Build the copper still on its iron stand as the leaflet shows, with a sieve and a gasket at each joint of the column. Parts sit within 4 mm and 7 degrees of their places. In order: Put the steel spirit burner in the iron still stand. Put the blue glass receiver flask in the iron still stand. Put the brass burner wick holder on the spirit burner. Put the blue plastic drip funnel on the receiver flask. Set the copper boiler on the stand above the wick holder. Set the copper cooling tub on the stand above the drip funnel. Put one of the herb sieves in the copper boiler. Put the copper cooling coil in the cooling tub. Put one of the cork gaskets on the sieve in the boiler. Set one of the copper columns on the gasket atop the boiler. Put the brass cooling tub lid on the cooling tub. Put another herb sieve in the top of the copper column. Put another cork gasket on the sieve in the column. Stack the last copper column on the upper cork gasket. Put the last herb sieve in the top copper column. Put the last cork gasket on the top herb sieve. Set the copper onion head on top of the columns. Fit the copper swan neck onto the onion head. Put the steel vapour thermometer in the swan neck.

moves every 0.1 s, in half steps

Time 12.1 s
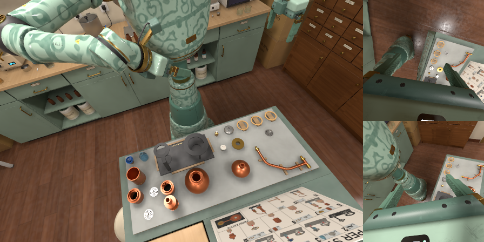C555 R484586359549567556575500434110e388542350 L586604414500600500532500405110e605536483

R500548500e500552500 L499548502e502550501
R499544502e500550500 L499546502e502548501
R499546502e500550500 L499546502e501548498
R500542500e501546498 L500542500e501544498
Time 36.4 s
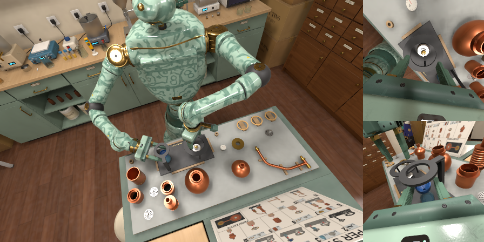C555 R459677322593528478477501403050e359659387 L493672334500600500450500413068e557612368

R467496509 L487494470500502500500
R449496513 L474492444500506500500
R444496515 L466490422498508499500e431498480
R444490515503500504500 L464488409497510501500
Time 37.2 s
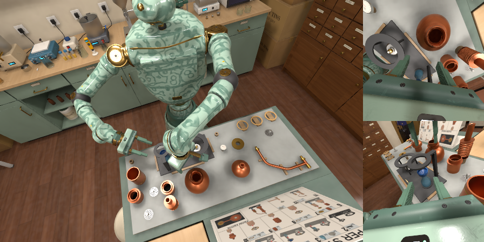C555 R440670327587543477473504404050e345646394 L481668305500600501442501418068e527610363

R470470513514508528500 L493496480
R472470514514508528500
R470470513513508530500
R471472511512508527500
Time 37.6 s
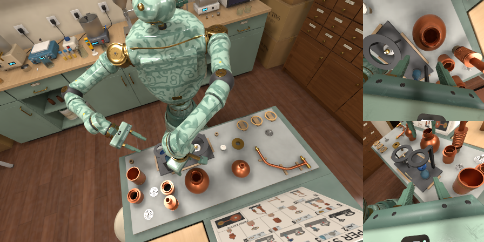C555 R434664329575562477466506406050e341635393 L481668304500600500442500419068e523610363

R478478511509506521500
R487486507507504513500
R494494503
hold
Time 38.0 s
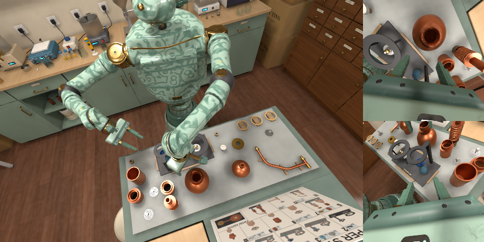C555 R431662330569569478464507407050e341631392 L481668304500600500442500418068e523610363

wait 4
R501498503
hold
R502498501
R502500501
hold
B500499501
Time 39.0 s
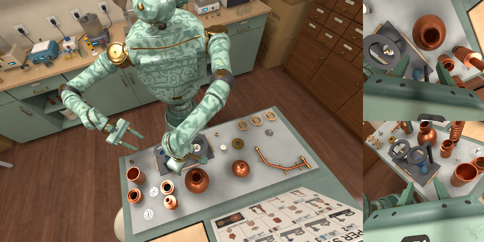C555 R431662330569569478464507407050e341631392 L481668304500600500442500418068e524610363

B502493507
B505482520
B508469536
B512458549
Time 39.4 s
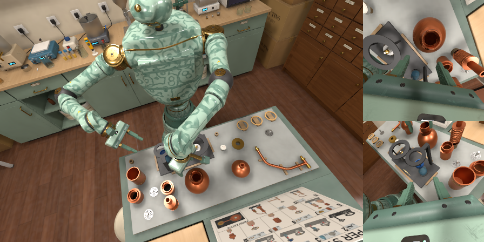C555 R432662326570569482469507405050e337631383 L482668303499600500447500415068e522610364

B515449559
B517444564
B518442567
B517444565
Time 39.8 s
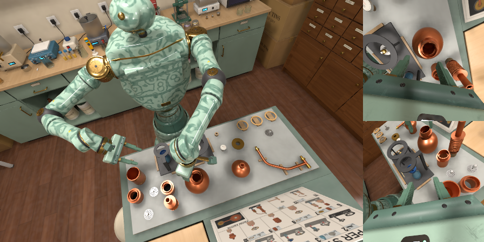C555 R433662312573569495486507401050e331631351 L488668298500600500463500407068e515610365

B515449558
L503498504 B512457549
B509468537
B505481521
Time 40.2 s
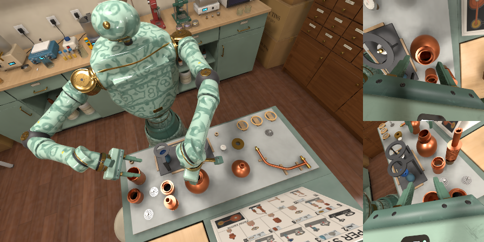C555 R436662301573568506501507400050e329631326 L492668295500600500476500403068e510610366

hold
hold
hold
hold
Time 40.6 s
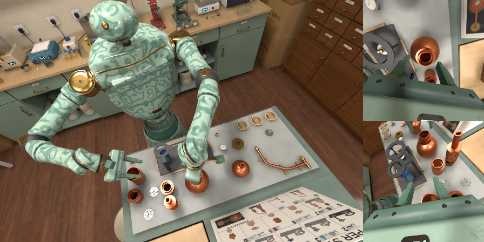C555 R437662301572569506502507400050e329631323 L493668296500600500478500402068e510610366

hold
L496518495500502500500
L492536493503504499500
L492540493
